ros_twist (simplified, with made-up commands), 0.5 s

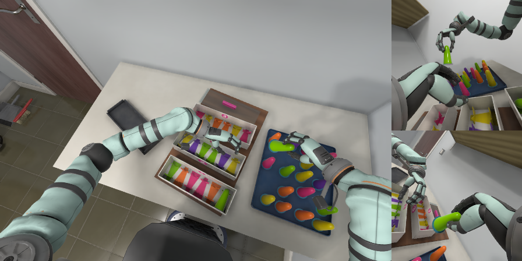R 480 -209 253, 30 38 -87, 69 55 48, 17, tips 13 24 104, 18 54 105, 3 54 105. L 452 -54 157, -27 -53 -80, -28 84 -46, 34, tips 10 -14 104, 17 -61 105, 3 -61 105. Base. Camera 237 -29 760, 39 17 -91, 31 -95 -5

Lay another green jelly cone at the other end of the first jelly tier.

right_twist: {linear: {x: -0.057, y: 0.086, z: 0.143}, angular: {x: 0.36, y: -0.27, z: 0.00}}
right_gripper: {position: 0.003}
right_thumb: {thumb_x: 0.000, thumb_y: 0.000, thumb_z: 0.000}
right_index: {index_x: 0.000, index_y: 0.000, index_z: 0.000}
right_middle: {middle_x: 0.000, middle_y: 0.000, middle_z: 0.000}
left_twist: {linear: {x: 0.189, y: -0.004, z: 0.040}, angular: {x: 0.20, y: 0.46, z: 0.32}}
left_gripper: {position: 0.034}
left_thumb: {thumb_x: 0.000, thumb_y: 0.000, thumb_z: 0.000}
left_index: {index_x: 0.000, index_y: 0.000, index_z: 0.000}
left_middle: {middle_x: 0.000, middle_y: 0.000, middle_z: 0.000}
cmd_vel: {linear: {x: 0.000, y: 0.000}, angular: {z: 0.000}}
